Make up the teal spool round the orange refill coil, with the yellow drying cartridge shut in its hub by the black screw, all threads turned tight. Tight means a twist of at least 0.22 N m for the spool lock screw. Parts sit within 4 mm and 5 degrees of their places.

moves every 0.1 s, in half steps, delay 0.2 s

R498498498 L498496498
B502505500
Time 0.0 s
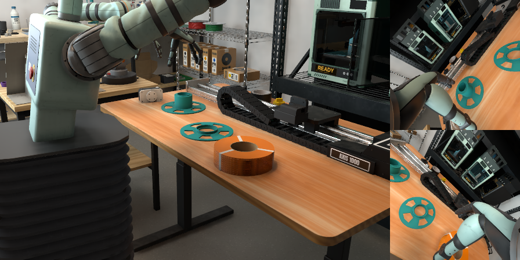C520 R493563574500600500590500545080t513490603i518589604m503590605e510505500 L454573661500600500410500455081t513510603i518411604m503411605e362533672

B507517500
B511529500
B513535500
B512532500
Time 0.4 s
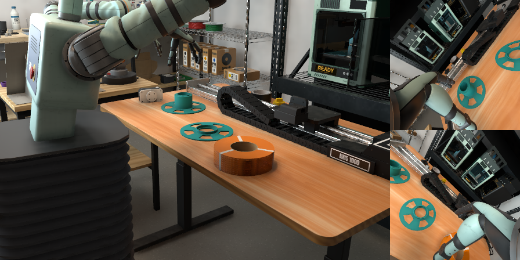C520 R492563577500600501590500544080t513490603i518589604m503590605e510505504 L454572664500600501410500455081t513510603i518411604m503411605e361533675

B508520500
hold
R503494472
hold
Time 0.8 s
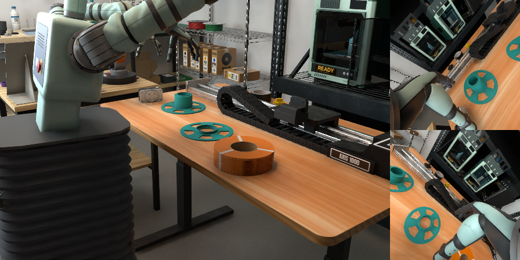C520 R490564594500600498590501545080t513490603i518589604m503590605e508505518 L452575681500600499411500455081t513510603i518411604m503411605e360533689

hold
hold
hold
hold
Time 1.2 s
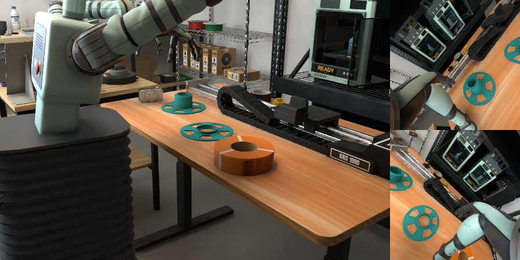C520 R491563590500600500590500544080t513490603i518589604m503590605e508505517 L453573677500600500410500455081t513510603i518411604m503411605e360533689

hold
hold
hold
hold
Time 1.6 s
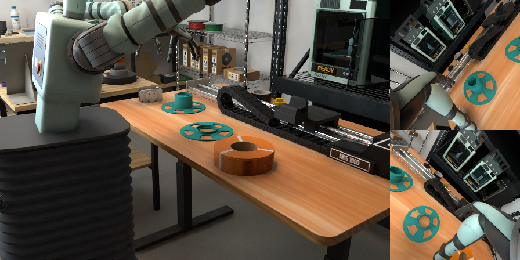C520 R491563590500600500590500544080t513490603i518589604m503590605e508505517 L453573678500600500410500455081t513510603i518411604m503411605e360533689

R496502499503504507500
R493510495506510515500e508514491
R492516490510518526500e509520485
R488522490514528539500e515530474
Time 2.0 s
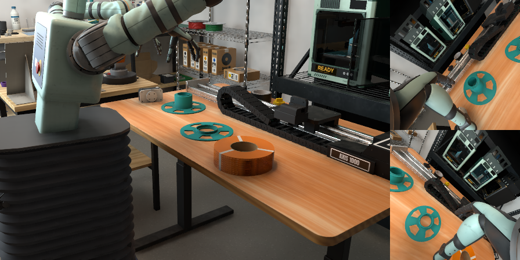C520 R490564591496600501591503542080t513490603i518589604m503590605e509506517 L453573678500600500410500455081t513510603i518411604m503411605e360533689

R484524489516536549500e518542469
R479526490518546560500e517546460
R477524490520558570500e515554450
R478520488519570578500e512560443
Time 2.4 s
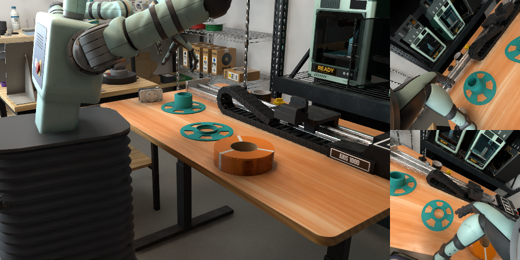C520 R486569590466593516593530521080t513490603i518589604m503590605e512512512 L453573678500600500410500455081t513510603i518411604m503411605e360533689

R482514489515582588500e505558438
R490506490510592597500e500562431
R502498490504600604500e492564426
R516494489499610613500e482556418
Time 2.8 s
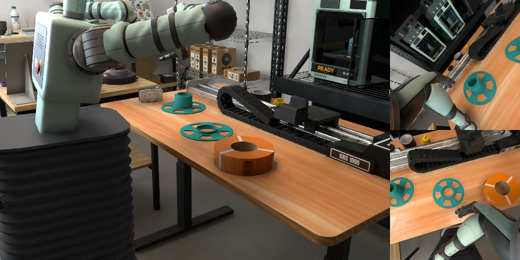C520 R481573589439556556557580482080t513490603i518589604m503590605e514524499 L453573678500600500410500455081t513510603i518411604m503411605e360533689

R535494486493616621500e472548416
R552496479487620626500e465542421
R571502467483620633500
R582510457483620637500
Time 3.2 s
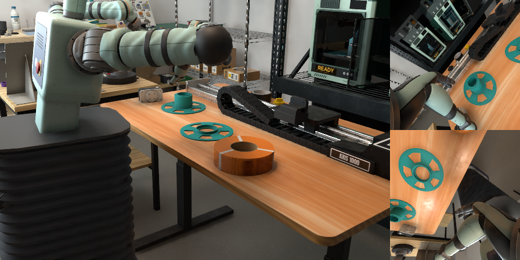C520 R488571588479517596452584474080t513490603i518589604m503590605e510536482 L453573678500600500410500455081t513510603i518411604m503411605e360533689

R591522445482620639500e447508430
R595532431486618638500e446500438
R593540421491616632500e446488446
R589546410496616627500e449482455
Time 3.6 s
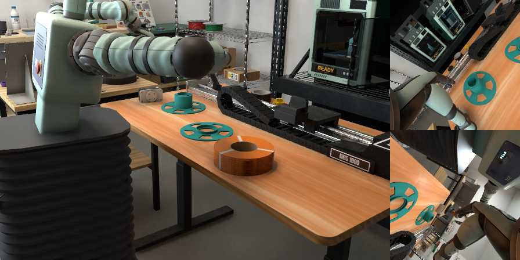C520 R509576577539545581410498544080t513490603i518589604m503590605e499540465 L453573678500600500410500455081t513510603i518411604m503411605e360533689

R578552400502614618500
R567554394504610606500
R557552392506606594500
R545550392508602581500
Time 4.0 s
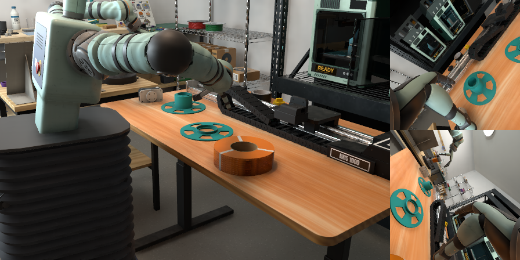C520 R527588556530584545506451587080t513490603i518589604m503590605e488535455 L453573678500600500410500455081t513510603i518411604m503411605e360533689

R532546396507596566500
R523538404505588554500
R515532411505578543500
R507526424502564533500
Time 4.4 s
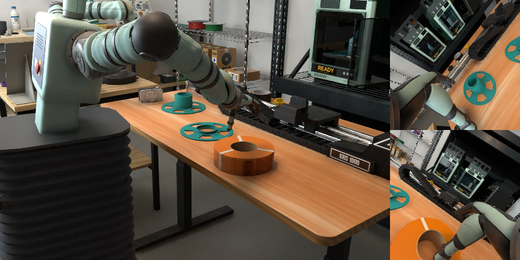C520 R536600532507593537585475547080t513490603i518589604m503590605e481527452 L453573678500600500410500455081t513510603i518411604m503411605e360533689

R503518438500552522500
R498512453499540516500
R497506469500526510500
R498500486499512504500
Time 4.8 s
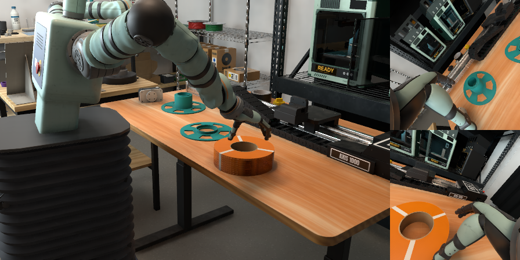C520 R538605517502593538600497503080t513490603i518589604m503590605e479520453 L453573678500600500410500455081t513510603i518411604m503411605e360533689

R497498495
hold
hold
hold
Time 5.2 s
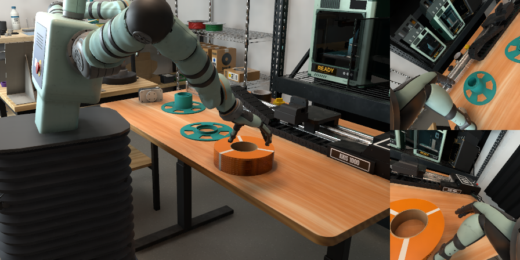C520 R538606514502593537600500494080t513490603i518589604m503590605e479519454 L453573678500600500410500455081t513510603i518411604m503411605e360533689

hold
hold
R496494499
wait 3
Le502506502
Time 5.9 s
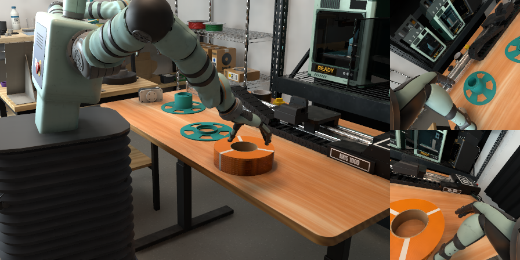C520 R538606514502593537600500494080t513490603i518589604m503590605e479519454 L453573678500600500410500455081t513510603i518411604m503411605e360533689

Le507528507
Le508548512
Le514562515
Le518572511
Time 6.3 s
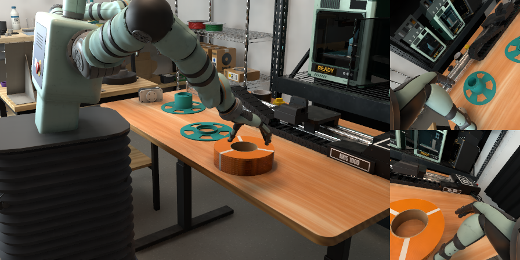C520 R538606514502593537600500494080t513490603i518589604m503590605e479519454 L453573678500600500410500455081t513510603i518411604m503411605e361536689

Le517556507
hold
hold
hold
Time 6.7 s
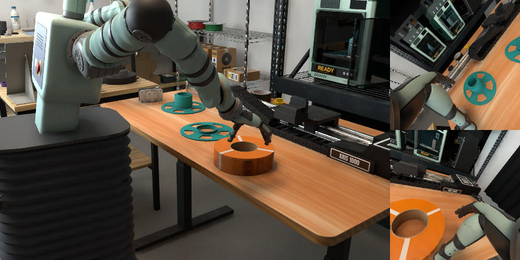C520 R538606514502593537600500494080t513490603i518589604m503590605e479518454 L453573678500600500410500455081t513510603i518411604m503411605e364549691

hold
R499502496 L511502484498502500500
R497508493502500500500 L524508466496504499500e533488510
L539512448496506499500e554496515
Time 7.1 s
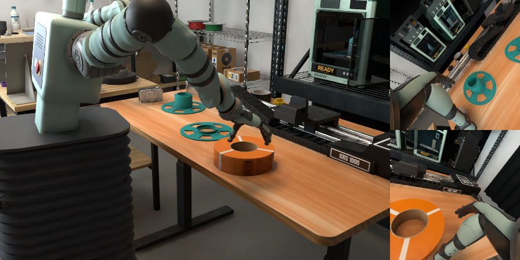C520 R538606514502593537600500494080t513490603i518589604m503590605e479519454 L453573677500600500410500456081t513510603i518411604m503411605e364550691

L550516434494510497500e577518515
L558518425492510497500e595542512
L560522421490510498500e607552504
L561522419490512496500e607552492
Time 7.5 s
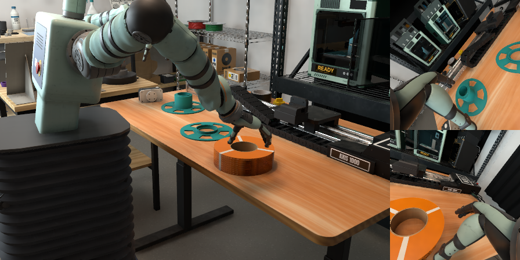C520 R538607514502593538600500494080t513490603i518589604m503590605e479519454 L463577665501600496408499461081t513510603i518411604m503411605e376549694

L561520419490512496500e602552485
L561520419492512497500e600548475
L559520419492510497500e595546468
L559520419490510496500
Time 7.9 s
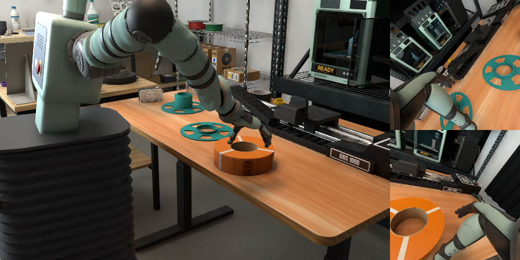C520 R538607514502593538600500494080t513490603i518589604m503590605e479519454 L477583647501599490405497469081t513510603i518411604m503411605e399560694

L561522419490512496500
L561522419490512496500
L560522421490510496500
L560520421490510496500e565540438
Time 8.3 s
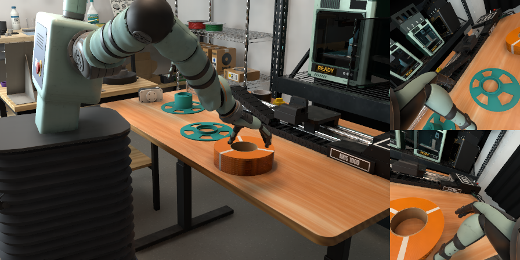C520 R538607513502593538600500494080t513490603i518589604m503590605e479519454 L491588629501599484403497477081t513510603i518411604m503410605e419568685

L559522419490510496500e560540433
L559522419492510497500e554532432
L560520421492510497500
L560522421490510496500
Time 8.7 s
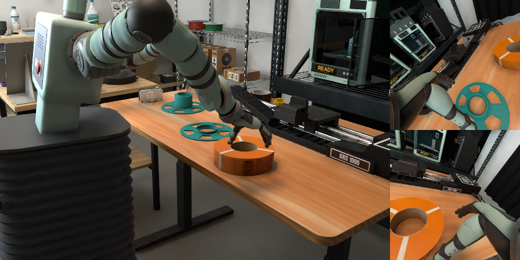C520 R538607513502593538600500494080t513490603i518589604m503590605e479519454 L505593611500597478401497485081t513510603i518411604m503410605e434576672

L560522423490510496500
L560522423491510494500
L560522421491510494500
L558522421490510496500
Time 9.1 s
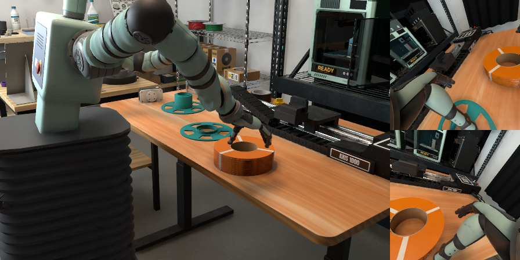C520 R538607513502593538600500494080t513490603i518589604m503590605e479519454 L519599593499596472400497493081t513510603i518411604m503410605e445579657

L558520423490510496500
L557520427491510494500
L552518432491508494500
L539512448494506497500
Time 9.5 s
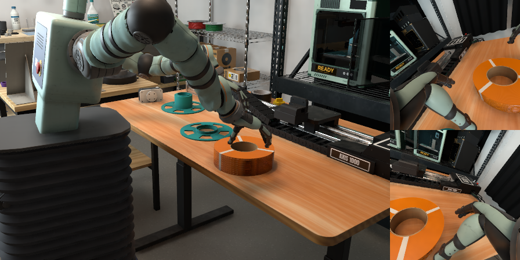C520 R538607513502593538600500494080t513490603i518589604m503590605e479519454 L533604576497594466400498501081t513510603i518411604m503410605e454579641

L526508466496504497500
L511502484
L501498496
hold
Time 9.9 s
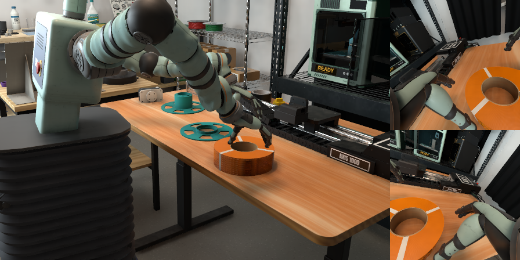C520 R538607513502593538600500494080t513490603i518589604m503590605e479519454 L541607565497593463400499506081t513510603i518411604m503410605e458575627

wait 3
L496496501
L496494501
L496494501
hold
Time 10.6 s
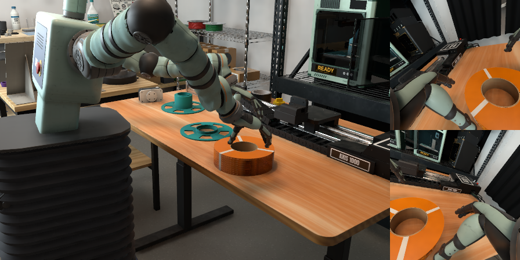C520 R538607513502593538600500494080t513490603i518589604m503590605e479519454 L541607565498593463400500506081t513510603i518411604m503410605e458575626

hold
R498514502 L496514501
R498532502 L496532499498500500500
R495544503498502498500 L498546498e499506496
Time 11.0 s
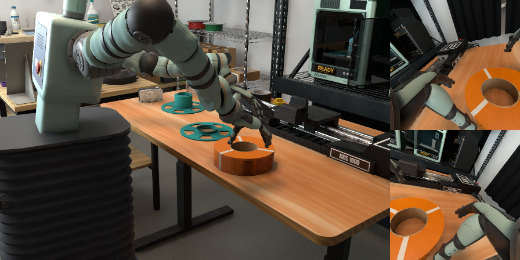C520 R538608513502593538600500494080t513490603i518589604m503590605e479519454 L541607565498593463400500506081t513510603i518411604m503410605e458575627

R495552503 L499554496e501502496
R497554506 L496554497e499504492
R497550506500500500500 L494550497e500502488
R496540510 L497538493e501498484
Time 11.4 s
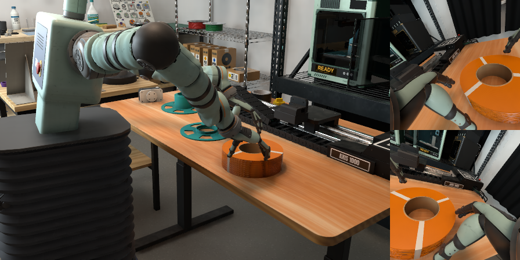C520 R538619514503593537600499493080t513490603i518589604m503591605e481531451 L541619564498593462400500506081t513510603i518411604m503410605e458577626

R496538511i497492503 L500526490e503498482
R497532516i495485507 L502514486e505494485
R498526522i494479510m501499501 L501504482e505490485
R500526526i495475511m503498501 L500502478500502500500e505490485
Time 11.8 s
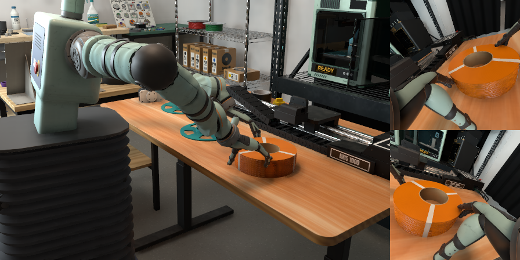C520 R538624516508592537600495493080t513490603i522605596m502590605e481542449 L540626563498593462400500506081t513510603i516410604m503410605e458577623

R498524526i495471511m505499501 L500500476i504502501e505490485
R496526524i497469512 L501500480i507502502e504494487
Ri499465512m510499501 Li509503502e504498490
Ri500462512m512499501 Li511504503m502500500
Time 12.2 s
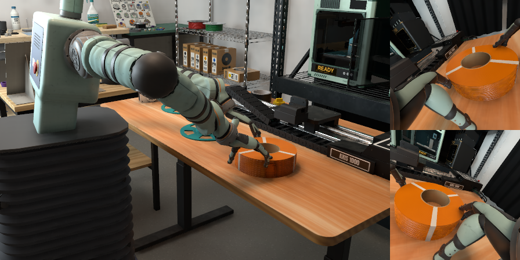C520 R539623518511593536599492490080t513489603i516604597m494589605e482546449 L540627560500593463400501503081t513510603i509409602m501410605e459575621

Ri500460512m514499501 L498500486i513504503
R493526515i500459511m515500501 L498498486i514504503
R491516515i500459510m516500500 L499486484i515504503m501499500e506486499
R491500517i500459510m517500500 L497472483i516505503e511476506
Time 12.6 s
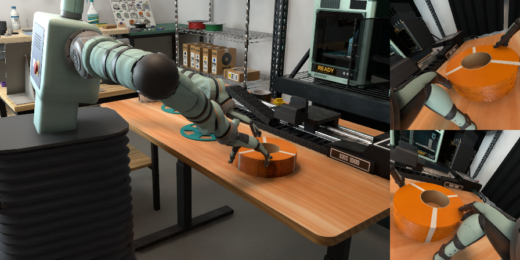C520 R539623519512592536599491489080t513489603i517601598m494588605e482547450 L541627560500593463400501502081t513510603i509410603m501411605e459575621

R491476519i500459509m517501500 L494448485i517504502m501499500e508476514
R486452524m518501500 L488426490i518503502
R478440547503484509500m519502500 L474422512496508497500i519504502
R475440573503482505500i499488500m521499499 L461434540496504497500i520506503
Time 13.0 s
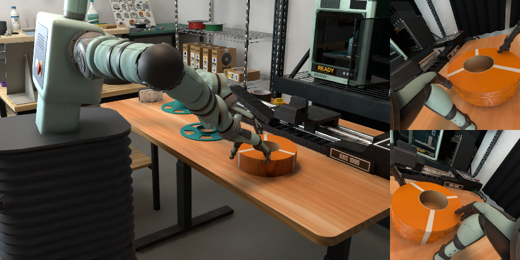C520 R540620519507593536599497489080t513489603i519582607m495588605e483541450 L542621561499593463400499501081t513510603i509410603m500410605e460571623

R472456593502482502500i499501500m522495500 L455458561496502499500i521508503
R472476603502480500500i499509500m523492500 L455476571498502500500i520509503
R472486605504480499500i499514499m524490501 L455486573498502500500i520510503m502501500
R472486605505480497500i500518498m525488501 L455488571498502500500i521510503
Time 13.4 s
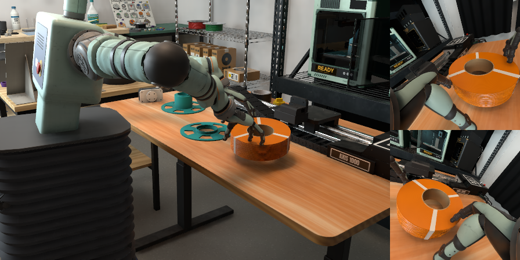C520 R535611533502593536600500494076t513490603i517562608m494595603e486541452 L536611575502593463400500496081t513510603i511409603m501410605e458569640

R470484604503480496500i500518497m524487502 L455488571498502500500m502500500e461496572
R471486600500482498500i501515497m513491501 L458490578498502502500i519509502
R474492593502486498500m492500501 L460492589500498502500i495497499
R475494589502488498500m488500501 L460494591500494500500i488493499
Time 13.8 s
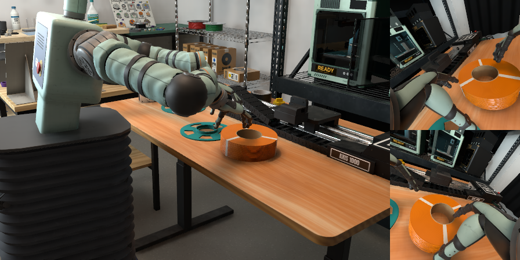C520 R529609554499593537600500504080t513490603i517579607m517589604e495558462 L527609592504593463400501492081t513510603i530418606m503411605e450570658

R477492589500490500500m489499501 L462492591500494500500i487493499
R474490591500490500500 L464490591500494502500
R474490591500490498500m497500500 L462492591500492502500i496499500
R475492589502490500500 L458492590500490500500
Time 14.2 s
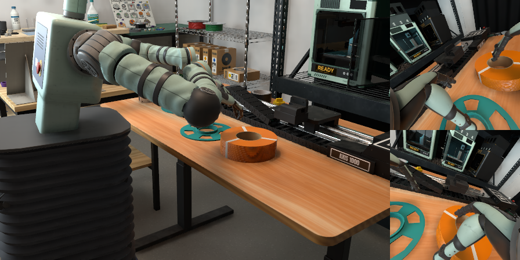C520 R524608575495593537599500512080t513490603i517587605m505590605e504571478 L520608612506592462401501487081t513510603i520411605m503410605e438569672

R475492589502490500500e519516589 L460492589500492500500
R473490589500492498500 L463492587500492502500
R475490589500492500500 L465492587500492502500
R477492589502490500500 L463490587502492500500
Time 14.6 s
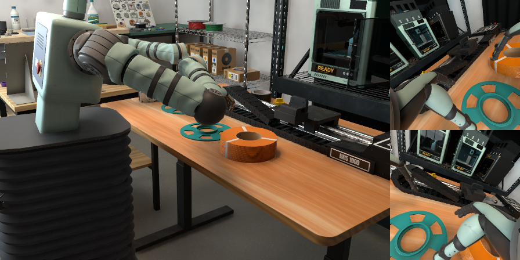C520 R519607595493593536598500519080t513490603i517587605m503590605e509577498 L511607632508592462402501480081t513511603i517412605m503410605e424566684

R475492587502490498500 L463492587502490500500
R473492587502492498500 L463494585500490500500
R475492587502492500500 L463492585500492500500
R477490589500490500500e490486583 L463492585500492500500
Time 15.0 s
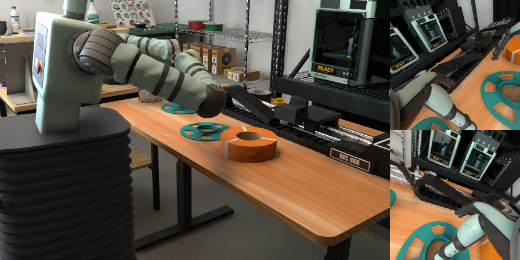C520 R513606615491593536596500526080t513490603i517587605m503590605e510579519 L503605652511592463404500473081t513511603i517413605m503410605e409561691

R479492588502490500500e486482583 L463492583500490500500
R477492587502492500500e478484579 L465492585502490502500
R477492587502492498500e472482578 L465492583502492502500
R477492587502492498500 L465494583500492500500
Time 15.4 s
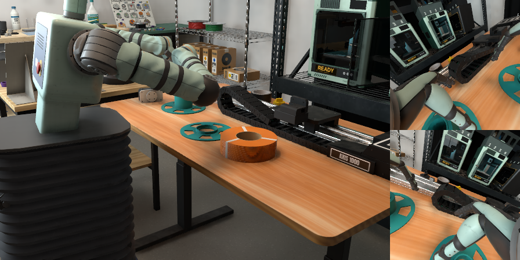C520 R508605636487593534594501533080t513490603i517587605m503590605e507576538 L495605672513592464406500467081t513511603i517413605m503410605e396555695

R477494587502492500500 L463494583500490500500
R477494585502492500500 L463494583500490500500
R478492579502492498500 L468494578500492500500
R482494570504492499500 L470494566502492500500
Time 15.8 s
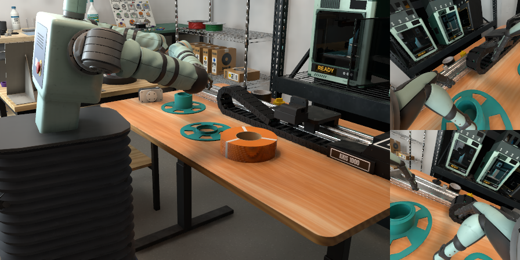C520 R503604656485593533592501539080t513490603i517587605m503590605e499572556 L488604691515592465408500460081t513511603i517413605m503410605e387550695

R489496553504494501500 L477494551502494500500
R492496533e474472534 L486494532
R496496513e489478518 L491498515500498500500
R500494500
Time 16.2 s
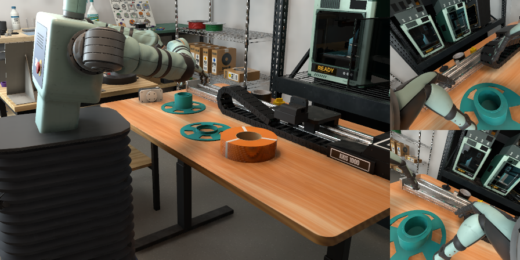C520 R498604671483593533590501544080t513490603i517587605m503590605e489566570 L482603705517592466410500456081t513511603i517413605m503410605e383548695

hold
R501496496
hold
hold
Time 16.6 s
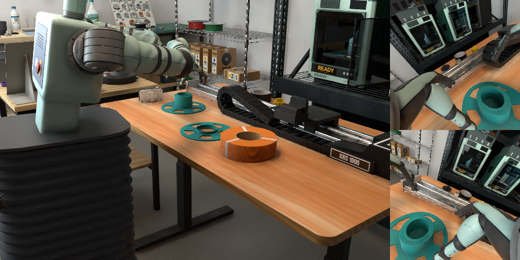C520 R498603672484593533590500544080t513490603i517587605m503590605e488563572 L481603706517592466410500455081t513511603i517413605m503410605e382548695

L501496496
R501496494 L501496494
hold
R499496496
hold
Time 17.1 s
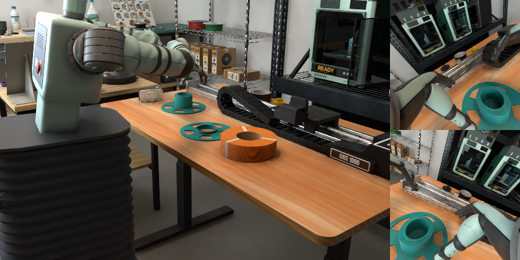C520 R499603672484593534590500544080t513490603i517587605m503590605e488563572 L482603706517592466410500455081t513511603i517413605m503410605e382548695

hold
R506496479 L508496479
R514498456 L517496458502502500500
R526498431500502500500 L529498436502504500500e528502501
R533498416500506500500 L538498419500506500500
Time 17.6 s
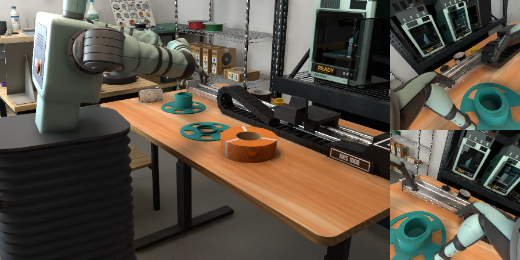C520 R500603669484593534590500544080t513490603i517587605m503590605e490564570 L483603703517592466410500456081t513511603i517413605m503410605e383548695

R534500406500506500500 L542498410500506500500
R535502403498504500500 L545500406500506500500
R535502401498504502500e545516414 L545500406500506500500
R535500401500506502500e539510413 L542500408500506500500
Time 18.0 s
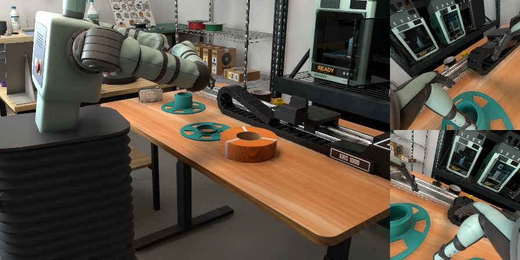C520 R507604651486593535591499541080t513490603i517587605m503590605e501570554 L492604686515593466409500459081t513511603i517413605m503410605e389550695

R537500401500506500500e531508412 L542498408500506500500
R537500403498504500500 L545498406500506500500
R535502401498504502500 L545500406500506498500
R535500401498506502500 L542500408500506498500
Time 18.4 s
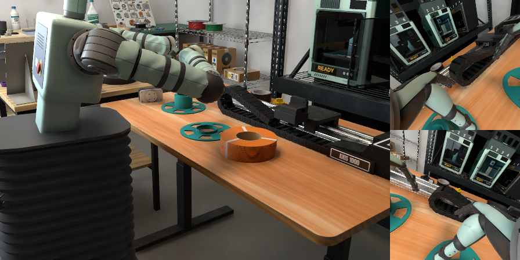C520 R515604630487593536593499537080t513490603i517587605m503590605e510573534 L502605666513593465407500464081t513511603i517413605m503410605e401555694

R537500403498506500500 L542500408500506500500
R537500403500504500500 L545500406500506500500
R537500403500504500500e498482404 L542500408500506500500
R535500401498506500500 L542500408502506498500
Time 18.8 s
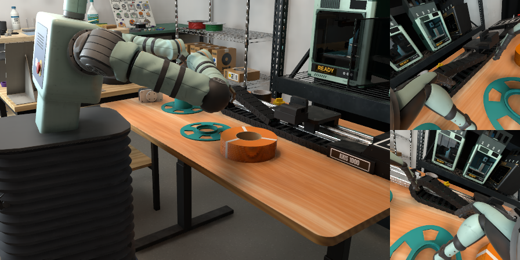C520 R523605608488593536594499533080t513490603i517587605m503590605e512573513 L512605645512593464405500468081t513511603i517413605m503410605e416561689

R535500403498506502500 L542498408500506498500
R535500404500506502500 L542498410500504500500
R535500404500504500500 L542500410500504500500
R535500404500504500500 L544500410500506498500e564504436
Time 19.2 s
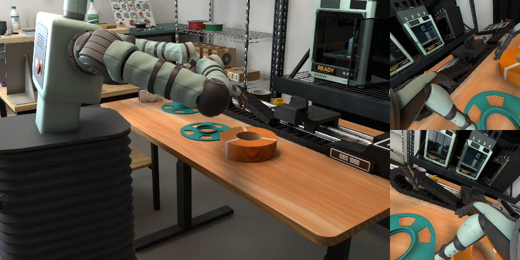C520 R532606587489593536596500529080t513490603i517587605m503590605e510569492 L522606625510593464404500472081t513511603i517413605m503410605e432566679

R535500404500506500500 L542500410500506498500e561500431
R535500404498506500500 L542498412500506498500
R534500406498506500500 L541498416500504498500
R534500408500506500500 L536500423500504498500
